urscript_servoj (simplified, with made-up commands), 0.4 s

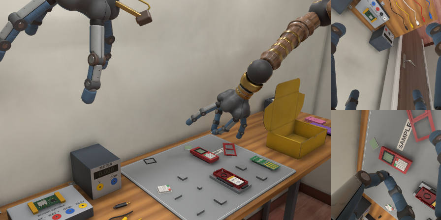R joints 55 89 -122 126 35 -62 -44, 643 -236 140, 51 0 -86, -61 71 -36, 0, tips 0 -8 179, 115 0 177, 0 9 180, -116 0 177. L joints -43 106 81 117 -82 -76 -88, 704 409 502, 48 14 -87, -87 19 -45, 195, tips 0 110 179, 110 0 179, 0 -110 179, -110 0 179. Torso joints 469. Camera 230 787 606, 50 -80 -34, -85 -53 1
right: servoj([0.9519, 1.5529, -2.1261, 2.1936, 0.6094, -1.0780, -0.7595])
right: rq_move(255)
right: set_thumb([0.000, -0.008, 0.179])
right: set_index([0.115, 0.000, 0.177])
right: set_middle([0.000, 0.009, 0.180])
right: set_ring([-0.116, 0.000, 0.177])
left: servoj([-0.7422, 1.8565, 1.4156, 2.0370, -1.4359, -1.3198, -1.5278])
left: rq_move(0)
left: set_thumb([0.000, 0.110, 0.179])
left: set_index([0.110, 0.000, 0.179])
left: set_middle([0.000, -0.110, 0.179])
left: set_ring([-0.110, 0.000, 0.179])
set_torso([0.469])

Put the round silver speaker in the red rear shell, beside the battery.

right: servoj([0.8673, 1.4226, -2.1302, 2.2659, 0.5895, -1.2059, -0.6707])
right: rq_move(254)
right: set_thumb([0.000, 0.002, 0.174])
right: set_middle([0.000, -0.006, 0.171])
right: set_ring([-0.116, 0.000, 0.176])
left: servoj([-0.7442, 1.8558, 1.4150, 2.0370, -1.4361, -1.3193, -1.5263])
